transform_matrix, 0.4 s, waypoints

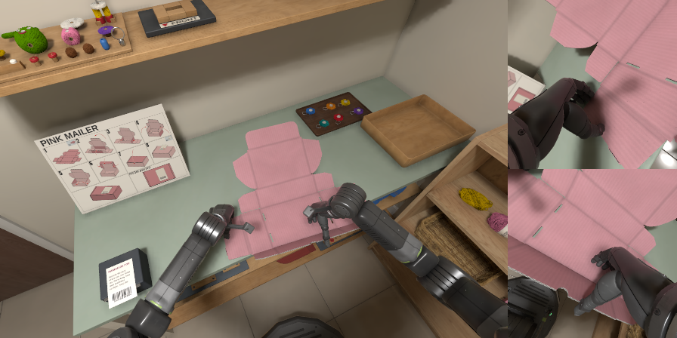R 429 -134 856, -38 9 -92, 92 1 -38, 95, tips 17 -14 123, 21 96 127, 4 96 125, -12 94 121, -28 95 107. L 539 151 837, -5 1 -100, -94 33 5, 62, tips 15 -9 124, 21 -88 125, 4 -85 125, -12 -84 122, -28 -87 109. Base. Camera 169 130 1640, 58 -13 -80, -28 -96 -4
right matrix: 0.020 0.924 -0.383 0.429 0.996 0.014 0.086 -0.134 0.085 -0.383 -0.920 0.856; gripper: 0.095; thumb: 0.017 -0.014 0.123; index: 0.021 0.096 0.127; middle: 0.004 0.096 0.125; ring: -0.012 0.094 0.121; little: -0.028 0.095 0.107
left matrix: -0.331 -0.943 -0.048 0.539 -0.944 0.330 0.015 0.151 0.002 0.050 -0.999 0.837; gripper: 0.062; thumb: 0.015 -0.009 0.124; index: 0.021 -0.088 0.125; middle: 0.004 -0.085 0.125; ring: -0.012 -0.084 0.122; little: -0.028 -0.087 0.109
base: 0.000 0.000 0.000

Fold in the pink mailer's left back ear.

right matrix: -0.126 0.908 -0.399 0.429 0.988 0.149 0.027 -0.141 0.084 -0.391 -0.917 0.850; gripper: 0.080; thumb: 0.015 -0.004 0.125; index: 0.021 0.097 0.126; middle: 0.004 0.096 0.126
left matrix: -0.194 -0.979 -0.063 0.495 -0.981 0.193 0.012 0.157 0.001 0.064 -0.998 0.835; gripper: 0.059; index: 0.021 -0.081 0.125; middle: 0.004 -0.084 0.125; ring: -0.012 -0.085 0.122; little: -0.027 -0.087 0.109
